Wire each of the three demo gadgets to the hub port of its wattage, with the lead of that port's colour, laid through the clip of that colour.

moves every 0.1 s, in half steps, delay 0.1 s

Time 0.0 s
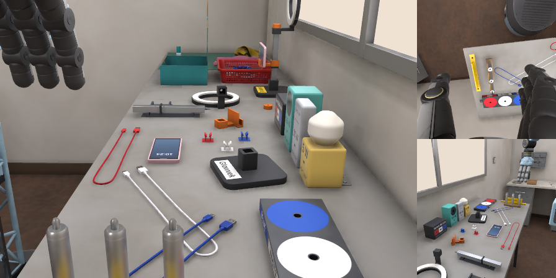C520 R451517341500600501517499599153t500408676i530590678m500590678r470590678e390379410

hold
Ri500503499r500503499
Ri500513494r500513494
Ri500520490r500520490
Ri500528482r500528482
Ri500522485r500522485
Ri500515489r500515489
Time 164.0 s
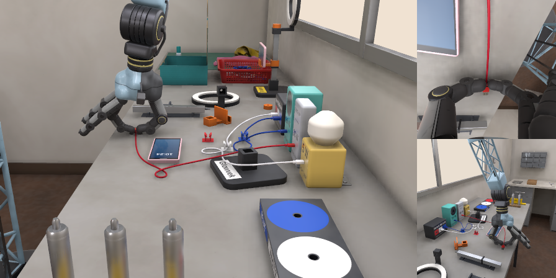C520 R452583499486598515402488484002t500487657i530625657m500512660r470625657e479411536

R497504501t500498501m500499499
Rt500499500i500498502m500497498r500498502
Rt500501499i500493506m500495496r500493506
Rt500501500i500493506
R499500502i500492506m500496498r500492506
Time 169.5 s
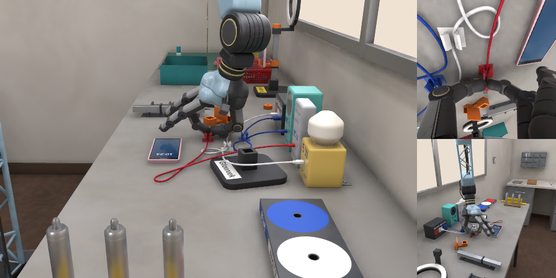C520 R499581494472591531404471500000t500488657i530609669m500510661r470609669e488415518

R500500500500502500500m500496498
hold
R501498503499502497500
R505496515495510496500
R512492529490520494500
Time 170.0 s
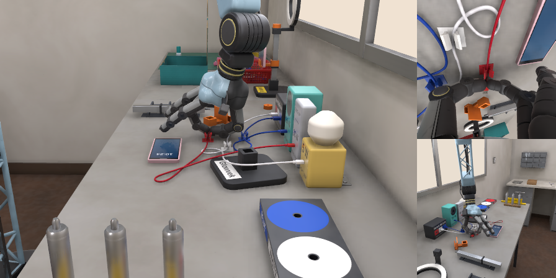C520 R500581494474591531404472502000t500488657i530609669m500509661r470608669e488415518

R518488540488530493500
R526484543487538495500i500498501m500495497r500498501
R532480539492542499500t500502499i500496502r500496502
R539476536497544503500i500495503r500495503
R539476531500542504500i500495503r500495503
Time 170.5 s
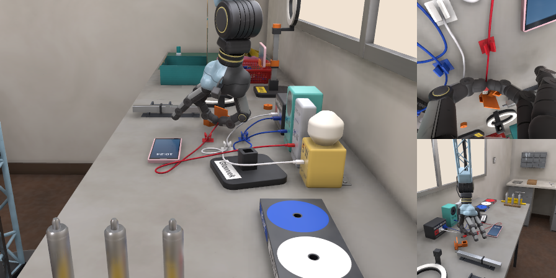C520 R506577504487595529409477535000t500488657i530606671m500509661r470606670e483408526

R540476529500542504500i500496502r500496502
R541476527500548504500t500503499i500497502r500497502
R544480529498558504500
R544486529496564500500e484484524
R542492530494564500500e480486533
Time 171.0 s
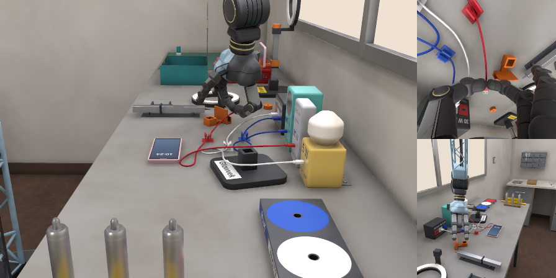C520 R518571512497595531436474572000t500488658i530601674m500509661r470601673e481404528

R537500526488560497500
R534506523484552496500
R529512518483546495500
R530514517481542492500
R530514512481536494500
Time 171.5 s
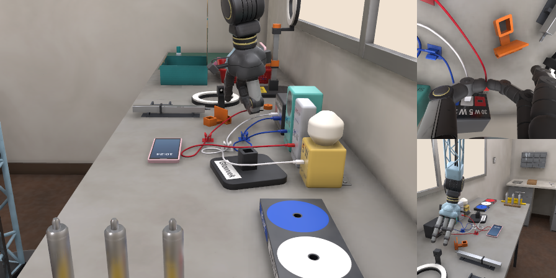C520 R528573518513598517479486597000t500488658i530601674m500509661r470601674e475403539

R527510509484528496500
R517506505491516496500
R504502500496506498500
hold
hold
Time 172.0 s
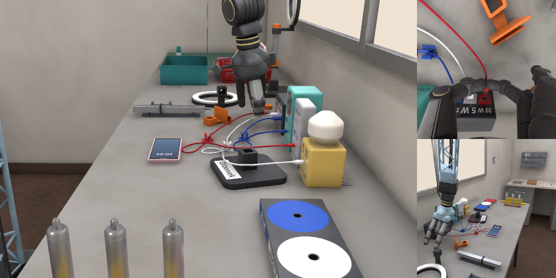C520 R532574519517598505496495600000t500488658i530601674m500509661r470601674e472406547

hold
hold
R500502500501500492500
R502502501502500486500
R501502498501502481500
R501502498501502481500
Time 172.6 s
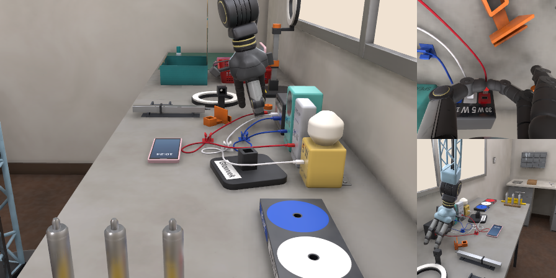C520 R533575519524597506495495600000t500488658i530601674m500509661r470601674e472405547

R501502498501500487500
R503500499500500494500
hold
R500500500
hold
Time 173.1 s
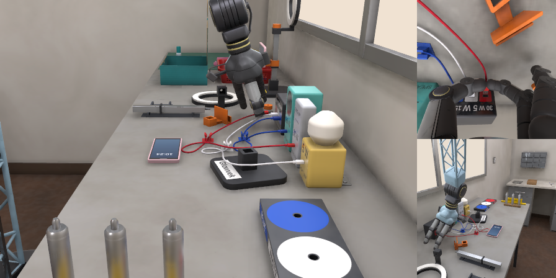C520 R533575519531595506496495600000t500488658i530601674m500509661r470601674e468409554

R504496500
R509492499
R509494499
R506498500
R504500500
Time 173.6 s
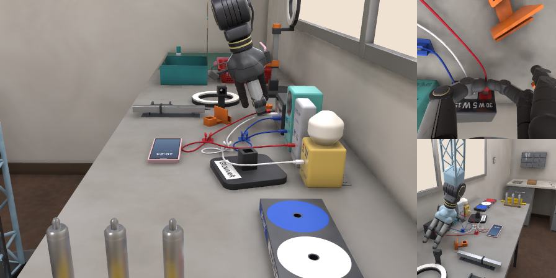C520 R534574519531595506496495600000t500488658i530601674m500509661r470601674e469408553

R504502500
hold
R504500500
R504498500
R504498502
